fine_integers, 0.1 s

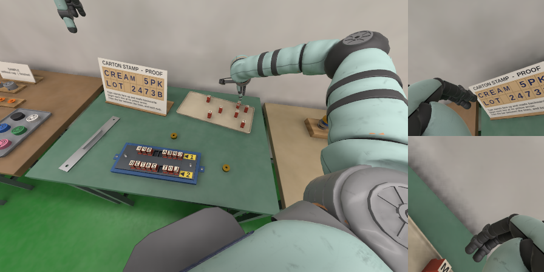R 578 -446 81, -17 -17 -97, 72 -69 0, 26, tips 12 20 104, 20 58 105, 6 59 105. L 541 64 414, 0 0 -100, -100 0 0, 81, tips 13 10 103, 20 -89 104, 5 -89 105. Base. Head -23 47. Camera 135 -32 504, 53 -27 -81, -38 -92 5
57796,-44559,8055,27854,11868,-3397,2609,1227,1978,10419,2036,5821,10518,575,5871,10504,54110,6379,41413,-22208,22205,-5,8060,1272,1036,10330,1993,-8889,10432,536,-8949,10525,0,0,0,-3989,8163

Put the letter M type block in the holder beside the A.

57858,-44523,7554,27861,11872,-3394,2602,1245,1912,10424,2032,5760,10521,570,5826,10503,54098,6376,41424,-22213,22209,-16,8060,1272,1030,10332,2000,-8895,10430,541,-8950,10525,-1,-7,-2,-3989,8163
